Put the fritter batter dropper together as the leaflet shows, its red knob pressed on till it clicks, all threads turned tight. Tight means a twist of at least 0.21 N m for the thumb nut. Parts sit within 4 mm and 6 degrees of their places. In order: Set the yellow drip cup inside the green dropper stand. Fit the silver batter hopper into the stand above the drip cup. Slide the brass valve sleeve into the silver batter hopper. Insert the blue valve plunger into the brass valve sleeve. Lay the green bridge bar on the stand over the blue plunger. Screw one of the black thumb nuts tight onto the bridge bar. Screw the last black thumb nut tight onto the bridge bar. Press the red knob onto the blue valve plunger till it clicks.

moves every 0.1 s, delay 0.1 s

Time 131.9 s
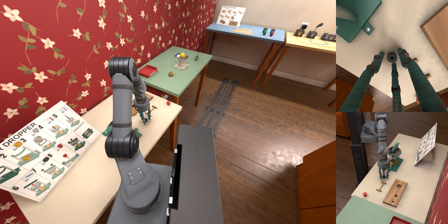C548 R457679393500600500415500553045e456557359

hold
hold
hold
hold
R500500500500500500493
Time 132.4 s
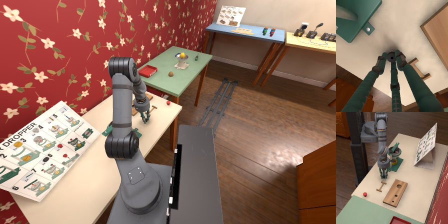C548 R457679393500600500415500553028e456557359

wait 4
R500492500
R499483500501499500500
R497473500503495501500
R493467501506492502500
R490464502509489502500
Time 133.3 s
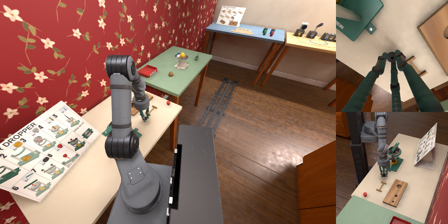C548 R456673393499600502414498550028e456553354

R486465502510486502500
R484468501510485502500
R482470500510486502500
R480470499510485502500
R479470497510485502500
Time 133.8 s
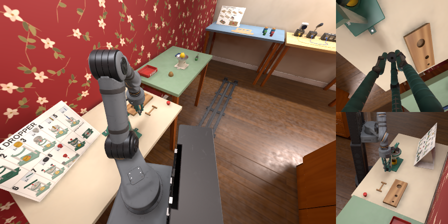C548 R449654394493598520404487526028e455542336

R478470494509485501500
R475470492508484501500e503491467
R473471489507483500500
R474472486506483499500
R473473482505482498500
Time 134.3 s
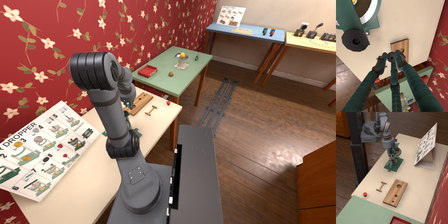C548 R436638390483593533401484494028e455536317

R473475479503482497500
R475478476501483496500
R477480473499483495500
R480484470498483494500
R483487469496483493500
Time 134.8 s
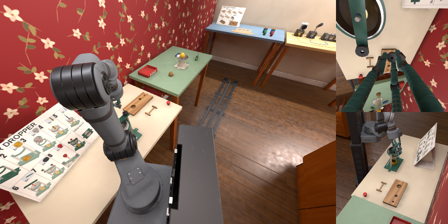C548 R423625378478592532408491462028e455536302

R486490469495484492500
R488493468494484492500
R491496467494484492500
R495498467493485491500
R498500467492486491500
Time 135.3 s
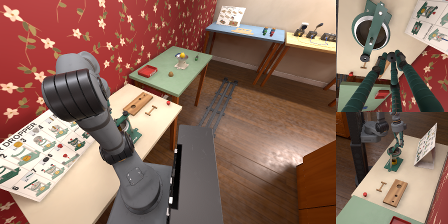C548 R416620361484597518423499436028e455536296

R500503466492486491500
R504506464492486491500
R507508464493487492500
R508508470495490495500
R509507479496494497500
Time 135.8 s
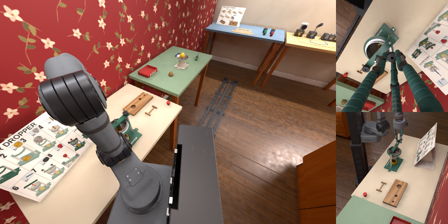C548 R417621342497600503443501418028e455536294

R506505489
R502502497
hold
hold
R500501500
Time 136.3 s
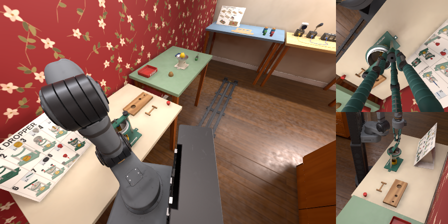C548 R419623336500600499447499415028e456537292

R499503500500500499500
R499504500
R500504501
R501504500
R501504500
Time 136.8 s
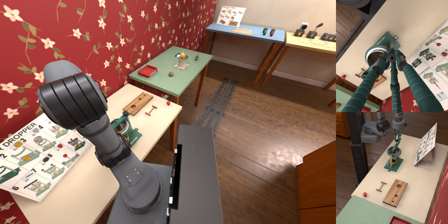C548 R419625336501600499447500415028e455537293

R500505500
R499505500
R500504500
R500504500
R500503500
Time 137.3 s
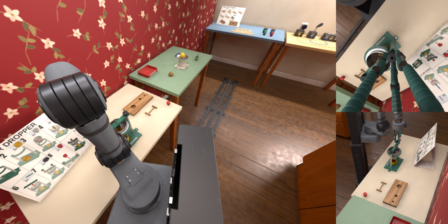C548 R419627336501600499447500415028e455537293

hold
hold
R499500500500522500507
R500500500500544500500
R499500500500552500500
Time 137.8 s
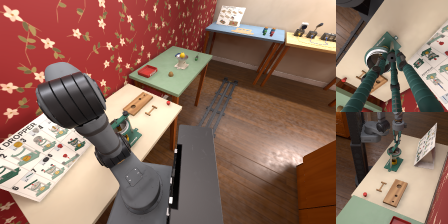C548 R419628336501600499437500422028e454537293

R499500500500553500500
R499500500500553500500
R499500500500553500500
R499500500500553500500
R499500500500553500500
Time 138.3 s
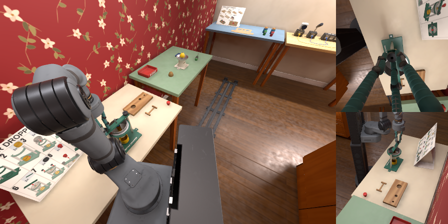C548 R419628336501600499400501510028e448536289

R499500500500553500500
R499500501501553500500
R499500501501553500500
R499500501500552500500
R499500501500553500500
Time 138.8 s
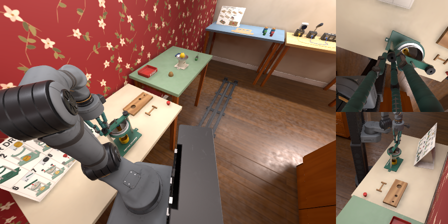C548 R419628336501600499445501584028e442536286

R500500501501553499500
R500500501501553499500
R500500501501553500500
R500500501501553500500
R500500501500549500500
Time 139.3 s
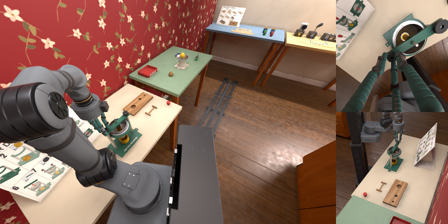C548 R419628336501600499549501587028e439536284

R500500501500531500500
hold
hold
hold
R500500501501500499510
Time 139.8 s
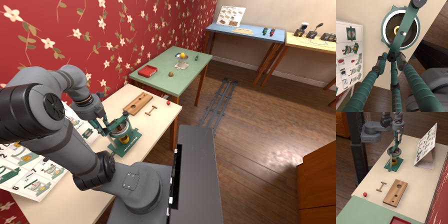C548 R419628336500600499583500555028e437536284

R500501501501496499500
R500501501500477500500
R500501500499458500500
R500500500499449500500
R500500500500447500500
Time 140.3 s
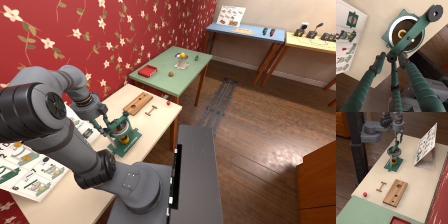C548 R419629336501600499554500584039e438536284

R500500500500446500500e510501503
R500500500499446500500
R501500500499447500500
R500500499499447500500
R499500499499447501500
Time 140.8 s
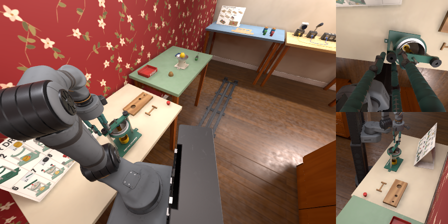C548 R419628336502600499458501591039e442536286

R500500500499447501500
R500500501500447500500
R500500500500447500500
R500500500499447500500
R500500500499447500500
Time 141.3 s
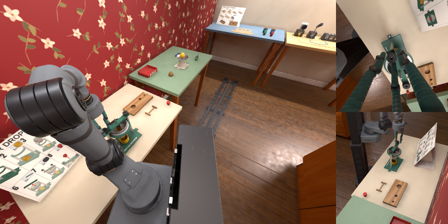C548 R419628336501600500401501514039e447536288

R500500500499446500500
R500500499499446500500
R500500500499447500500
R500500501500447501500
R500500500500447501500
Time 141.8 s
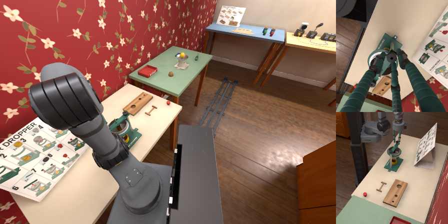C548 R419628336502600499435500424039e452536292

R500500500499447500500
R500500500499447500500
R499500500499447500500
R500500500500447500500
R500500500500452500487
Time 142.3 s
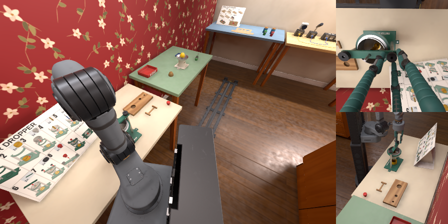C548 R419628336501600499529499404039e458536297

R500500500500477500500
R500500500500507500500
R500500500500531500500
R500500500500545500500
R500500500500551500500
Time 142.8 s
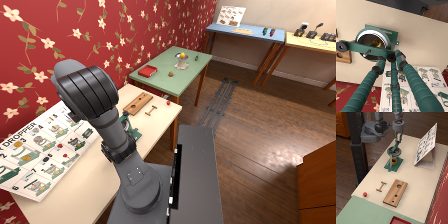C548 R419628336501600499531499405029e459536298

R500500500500552500500
R500500500500551500500
R500500500501551500500
R500500500501551500500
R500500500501551500500
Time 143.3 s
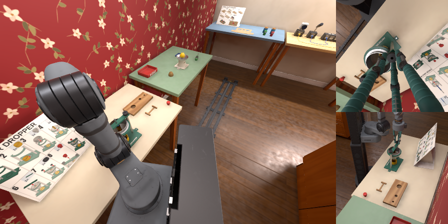C548 R419628336501600499439500420029e454536293

R500500500500551500500
R499500500500551500500
R499500500501551500500
R499499500501551500500
R499499500501552500500
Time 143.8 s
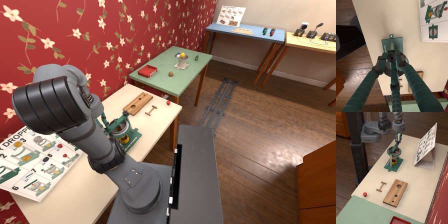C548 R419629336501600499400501504028e448536289

R499499500501552500500
R499499500501551500500
R499499501501551500500
R499499501501551500500
R499499501501551500500
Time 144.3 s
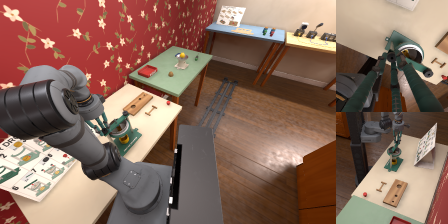C548 R419629336501600499446502584028e443536287

R499499501501551500500
R500499501501551500500
R500499501501551499500
R500499501501551499500
R500499501501551500500
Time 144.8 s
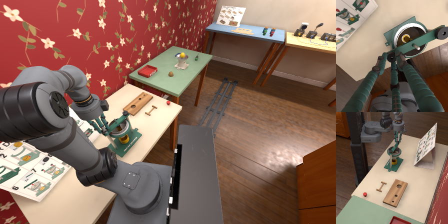C548 R419629336501600499538501592028e439536285

R500499501501551500500
R500499501501551500500
R500499501501548500500
R501499501501530500500
R501499501500511500500
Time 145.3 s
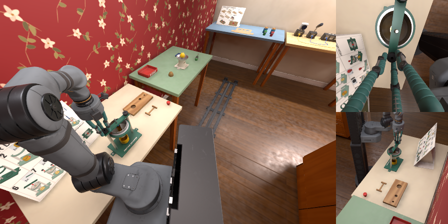C548 R419629336501600499596500528028e437536284

hold
hold
R501499501501499499510
R501500501501496499500
R501500501500477500500
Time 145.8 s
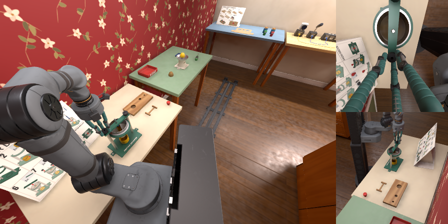C548 R419629336501600499597499524031e437536284

R500500500499458500500
R499500500500449500500
R500500499500447500500
R500500499499447500500
R500500500499447500500
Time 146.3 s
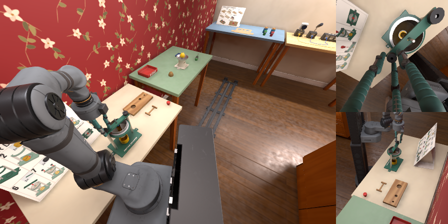C548 R419629336501600499550500587039e438536284

R500501500500447500500
R500500500500448500500
R500500500499448500500
R500500500499447500500
R500500500499447500500
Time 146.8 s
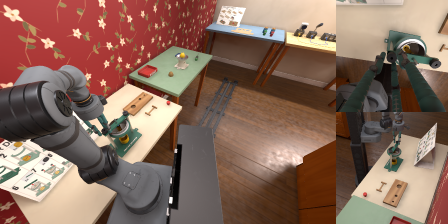C548 R419629336501600499455501589039e441536286

R500500500499447500500
R500500500499448500500
R500500500500448501500
R500500500500447501500
R500500500499447500500
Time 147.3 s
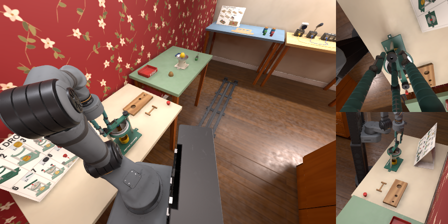C548 R419629336501600500401501511039e445536287

R500500500499448500500
R500500500499448500500
R500500500500447500500
R500500500500447500500
R500500500499448500500
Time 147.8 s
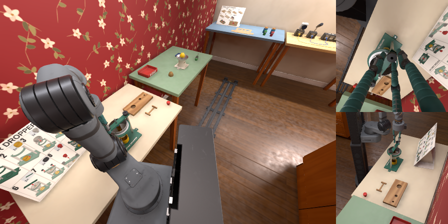C548 R419629336501600500436501423039e450536290

R500500500499448500500
R500500500499447500500
R500500500500447500500
R499500500500448500500e508500507
R500500500499453500487
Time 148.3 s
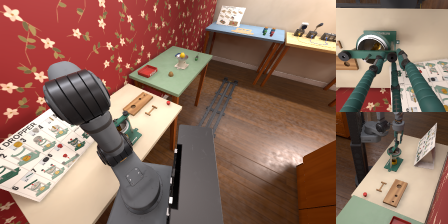C548 R419629336501600500529500404039e456536295

R500500500499478500500
R500500500500507500500
R499500499500531500500
R500500500500545500500
R500500500501550500500
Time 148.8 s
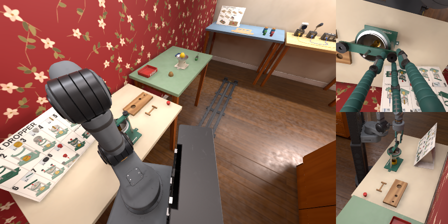C548 R419629336501600499538499407038e457536296

R500500500501551500500
R500500500500551500500
R500500500500551500500
R499500500501551500500
R499500500501551500500
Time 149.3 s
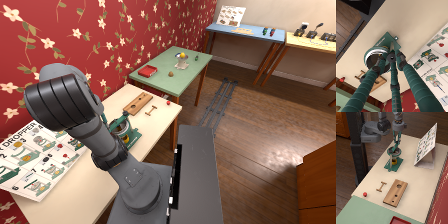C548 R419629336501600499439500421029e451536291

R499500500500551500500
R499500500500551500500
R499500500501551500500
R499499501501551500500
R499499501500551500500
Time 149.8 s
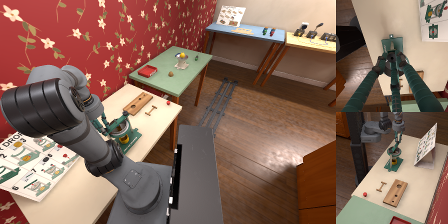C548 R419629336501600499400501505028e445536288

R499499501501549500500
R499499501501537500500
R500499501501524500500
R500499501501518500500
R500499501500517500500
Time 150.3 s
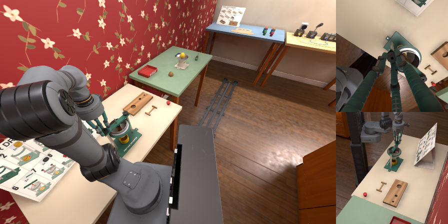C548 R419629336501600499426501568028e442536286

R500499501500517500500
R500499501501519500500
R500499501501531500500
R500499501501544500500
R500499501501550500500
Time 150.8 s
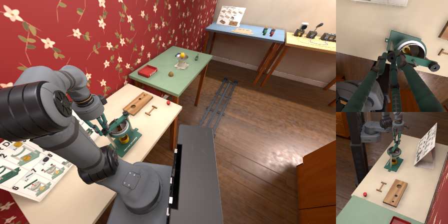C548 R419629336501600499465502594028e440536286

R500499501501551500500
R500499501501551499500
R500499501501551499500
R500499501501551500500
R501499501501551500500
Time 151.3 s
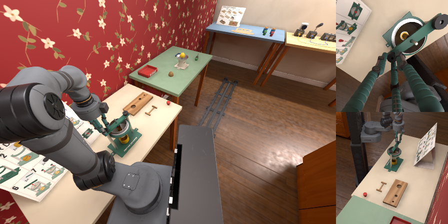C548 R419629336501600499556501583028e437536284

R501499501501551499500
R501499501500548499500
R501499501500530500500
R501499501501511500500
hold
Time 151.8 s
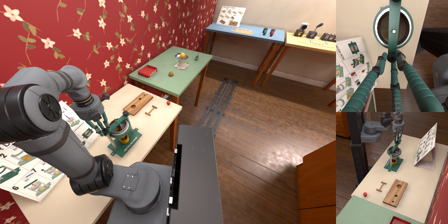C548 R419629336501600499597500523028e436536284

hold
R501499501500499500510
R501500501500496500500
R501500501500477500500
R500500499500458500500
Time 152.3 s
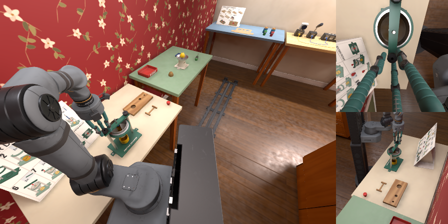C548 R419629337501600499596500528038e436536284

R500500499500449500500
R500500499500447499500
R500501500499447499500
R500500500499447500500
R500500500499447501500
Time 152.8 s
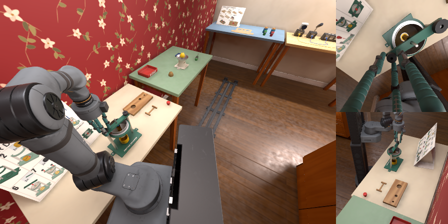C548 R419629336502600499533500595039e437536284

R500500500500447500500
R500500500500447500500
R499500499499447500500
R500500500499447500500
R500500500499448500500e510500505
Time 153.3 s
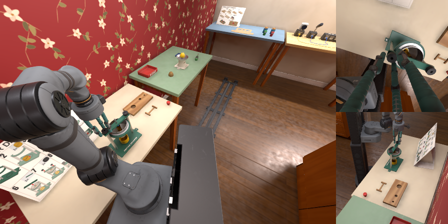C548 R419629336501600499438501579039e440536285

R500500500499448500500
R500500500499447501500
R500500500499447501500
R500500500500448500500
R500500500500448500500
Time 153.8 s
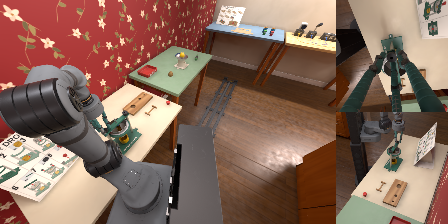C548 R419629336501600499400501492039e445536288

R500500500499447500500
R500500500499447500500
R500500500499447500500
R500500500499447500500
R500500500500448501500
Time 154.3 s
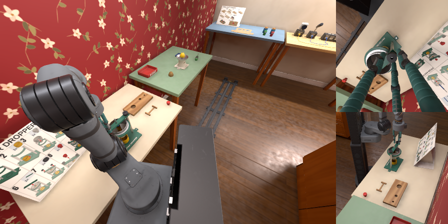C548 R419629336502600499452500412039e450536291

R500500500500448501500
R500500500499447500500
R500500500499447500500
R499500500500453500487
R500500500500478500500
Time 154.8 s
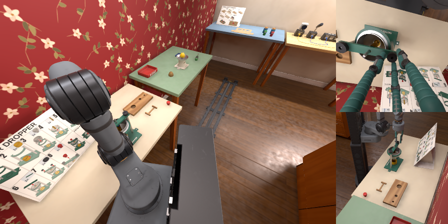C548 R419629336501600499546499411038e456536295

R500500500500507500500
R500500500500531500500
R499500501500545500500
R499500501500551500500
R499500501501552500500
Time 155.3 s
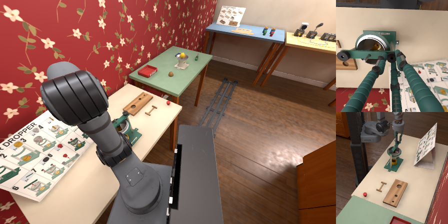C548 R419629336501600499512499401029e455536295

R500500501501552500500
R500500501501552500500
R500500501501551500500
R500500501501551500500
R500500501501551500500
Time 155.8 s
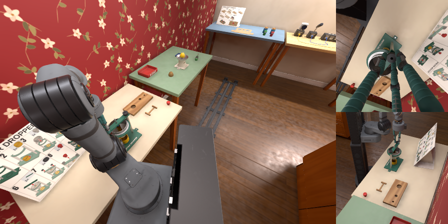C548 R419629336501600499425500434028e450536290

R500500501501551499500
R500500501501551499500
R501500501501551500500
R501500501501552500500
R501500500501552500500
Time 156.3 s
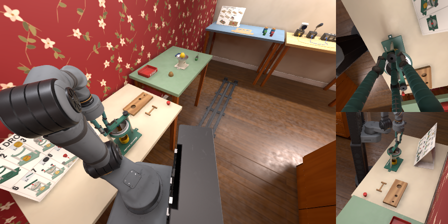C548 R419629336501600499403501524028e444536287

R501500500501551500500
R501499500500548500500
R501499500500537499500
R500499500500525499500
R500499500500518500500
